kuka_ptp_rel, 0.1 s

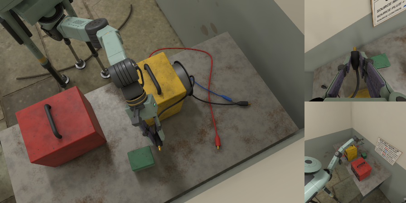R joints -12 117 73 38 95 80 21, 980 -150 326, 65 -21 -73, -64 -68 -37, 23. Torso joints 564. Base. Camera 1076 -273 1082, -23 26 -94, 77 63 -1

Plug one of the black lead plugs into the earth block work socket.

PTP_REL {A1 -0.02, A2 0.03, A3 0.00, A4 0.09, A5 0.00, A6 0.02, A7 -0.07}
GRIP(0.0)
SET_base({forward -6.7, left -15.7, turn_left 0.02})
